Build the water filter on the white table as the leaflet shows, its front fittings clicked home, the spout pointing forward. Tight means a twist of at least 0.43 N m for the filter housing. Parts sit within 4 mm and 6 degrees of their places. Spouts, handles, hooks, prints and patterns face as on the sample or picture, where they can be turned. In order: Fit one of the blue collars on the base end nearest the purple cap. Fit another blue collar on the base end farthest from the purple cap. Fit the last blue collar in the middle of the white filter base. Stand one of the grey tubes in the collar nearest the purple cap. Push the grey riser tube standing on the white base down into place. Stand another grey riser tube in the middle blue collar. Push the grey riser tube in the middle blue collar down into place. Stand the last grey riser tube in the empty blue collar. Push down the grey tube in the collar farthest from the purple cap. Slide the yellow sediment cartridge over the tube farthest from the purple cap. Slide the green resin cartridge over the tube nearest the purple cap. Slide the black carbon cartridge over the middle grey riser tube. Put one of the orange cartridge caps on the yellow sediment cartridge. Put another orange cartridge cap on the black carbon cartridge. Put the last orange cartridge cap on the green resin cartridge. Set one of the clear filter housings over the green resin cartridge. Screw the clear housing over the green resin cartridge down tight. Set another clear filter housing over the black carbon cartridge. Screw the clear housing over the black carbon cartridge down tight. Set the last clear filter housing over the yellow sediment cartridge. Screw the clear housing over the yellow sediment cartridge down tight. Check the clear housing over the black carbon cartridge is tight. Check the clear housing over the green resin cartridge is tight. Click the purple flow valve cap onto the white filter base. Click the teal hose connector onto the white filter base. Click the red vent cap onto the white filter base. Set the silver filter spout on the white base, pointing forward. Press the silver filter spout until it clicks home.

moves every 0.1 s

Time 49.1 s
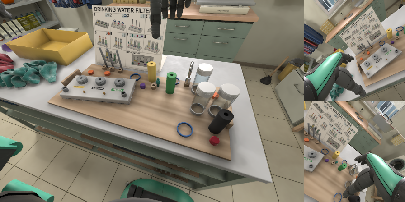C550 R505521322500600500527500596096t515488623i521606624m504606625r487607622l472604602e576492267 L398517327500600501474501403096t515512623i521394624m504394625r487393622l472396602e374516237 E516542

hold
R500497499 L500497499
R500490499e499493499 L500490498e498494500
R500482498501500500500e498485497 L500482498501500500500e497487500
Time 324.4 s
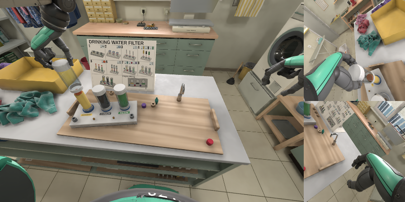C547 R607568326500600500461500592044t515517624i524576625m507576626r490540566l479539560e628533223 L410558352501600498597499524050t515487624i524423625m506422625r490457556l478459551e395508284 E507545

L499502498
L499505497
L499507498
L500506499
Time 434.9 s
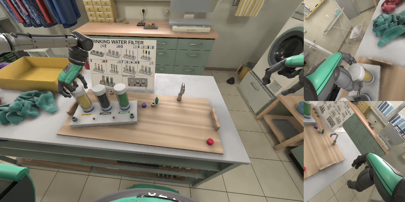C547 R607568326500600500461500592044t515517624i524576625m507576626r490540566l479539560e628533223 L410591352500600501571500570064t515493625i524414625m506414626r490460562l479460556e400521294 E507545

Lt500501500r500500502
Lr500500502l500500502
Lr500500502
Lt500498500i499503500m500503500r500500503l500501503
L500499500t500496500i499505500m500505500
Li500505500m500505500
Lt500496500i500505500m500505500
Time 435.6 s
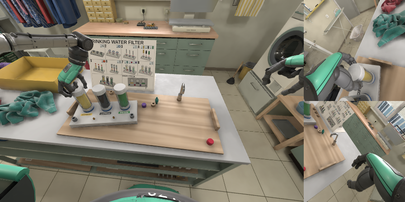C547 R607568326500600500461500592044t515517624i524576625m507576626r490540566l479539560e628533223 L410591352500600501571500570057t515490625i523418625m506418626r490460566l478461560e400521294 E507545

Lt500496500i500505500m500506500
Lt500496500i500505500m500501500
Lt499500500i500501500m500501499
Lt500492499i500503499m500505498r500500499l501499499
Lt501483498i499507499m500509498r500500497l501500497
Lt501478497i499511499m500512498
Lr500500497l501500497
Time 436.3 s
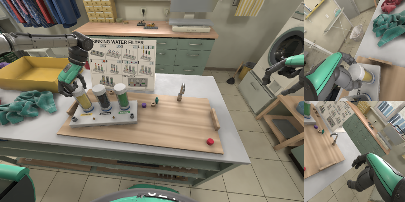C547 R607568326500600500461500592044t515517624i524576625m507576626r490540566l479539560e628533223 L410591352500600501571500570051t515486624i524421625m506420625r491460564l479461557e400521294 E507545

Lt501478496i499512498m500513497r500500497l501500497
Li499512498
Lr500500497l500500498
Lr499500497l500500498
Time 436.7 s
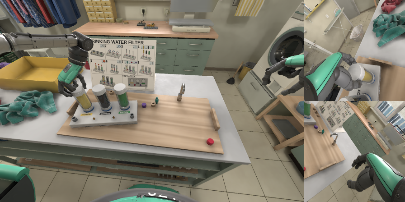C547 R607568326500600500461500592044t515517624i524576625m507576626r490540566l479539560e628533223 L410591352500600501571500570050t515486624i524422625m506420625r491460560l479461554e400521294 E507545

Lt501483498i499509499m500510498r500500498
Lt500494500i499503500m500503500r500500501l501500500
L500500500t500501500i500499500m500499500l500500501
Lt500501500i500499500m500499500
Lt500502500i500498500m500498500l500500501
Lt500502500i500498500m500498500
Lt500505500i500494500m500495500r500500501l501500501
Lr500500502l500500502
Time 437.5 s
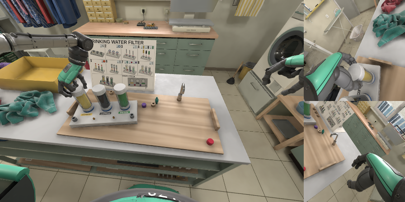C547 R607568326500600500461500592044t515517624i524576625m507576626r490540566l479539560e628533223 L410591352500600501571500570058t515490625i524417625m506417626r491460561l479461555e400521294 E507545

Lt500503500
Lr500500502
Li499500500r500500502l500500502
hold
L501499500t500498500i500503500m500503500r499499503l500500503
Lt500496500i500505500m500505500
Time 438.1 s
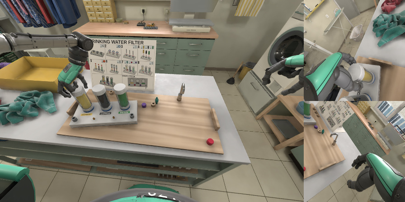C547 R607568326500600500461500592044t515517624i524576625m507576626r490540566l479539560e628533223 L410591352500600501571500570064t515493625i524414625m506414626r491460565l479461558e400521294 E507545

L500499500i500505500m500505500
Lt500496500i500505500m500505500
Lt500496500i500505500m500505500
Li500501500m500500499
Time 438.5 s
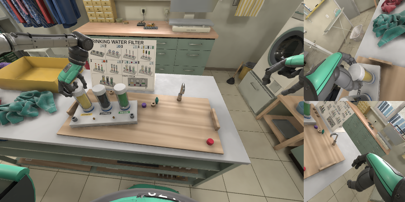C547 R607568326500600500461500592044t515517624i524576625m507576626r490540566l479539560e628533223 L410591352500600501571500570054t515488625i524420625m506419626r490460566l478461560e400521294 E507545

Lt500501500i500499500
Lt500493499i500504500m500505499r500500499l501500499
Lt501485498i499509499m500510499r500500497l501500497
Lt501478497i499512499m500512498
Lr500500497
Lt501478496i499512498m500513497r500500497l501500497
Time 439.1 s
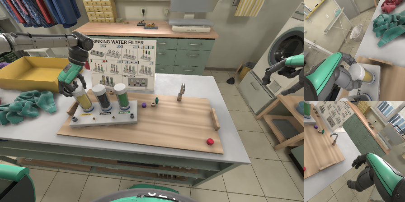C547 R607568326500600500461500592044t515517624i524576625m507576626r490540566l479539560e628533223 L410591352500600501571500570051t515486624i524421626m506420625r490460563l479461557e400521294 E507545

hold
Lr500500497
Lr500499497l500500498
Lt501484498i499509499m500510498r500500498
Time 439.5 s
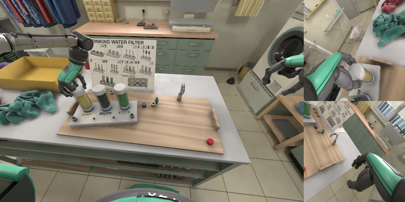C547 R607568326500600500461500592044t515517624i524576625m507576626r490540566l479539560e628533223 L410591352500600501571500570050t515486624i524421625m506420625r490460559l479461554e400521294 E507545

Lt500494500i500503500m500503500r500500501l501500500
Lt500501500i500499500m500499500l500500501
Lt500501500i500499500m500499500
Lt500502500i500498500m500498500l500500501
Lt500502500i500498500m500498500
Lt500505500i500494500m500495500r500500501
Lm500495500r500500502l500500502
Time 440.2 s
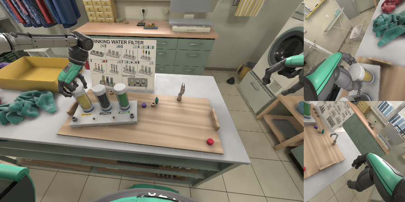C547 R607568326500600500461500592044t515517624i524576625m507576626r490540566l479539560e628533223 L410591352500600501571500570061t515491625i525416626m506415626r490460561l479461555e400521294 E507545

Li499497500m500497500
Lt500501500r500500502
Lr500500502l500500502
Lr500500502
Lt500498500i500502500m500503500r500500503l500500502
Lt500496500i500505500m500505500
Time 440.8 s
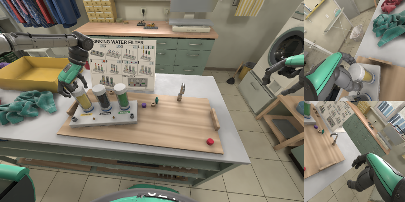C547 R607568326500600500461500592044t515517624i524576625m507576626r490540566l479539560e628533223 L410591352500600501571500570063t515492625i524415625m506415626r490460565l478461559e400521294 E507545

Lt500496500m500505500
Lt500496500i500505500m500505500
Lt500496500i500505500m500505500
Lt500496500i500505500m500501500
Lt499500500i500501500
Lt500492499i500503499m500504498r500500499l501500499
Lt501484498i499507499m500509498r500500497l501500497
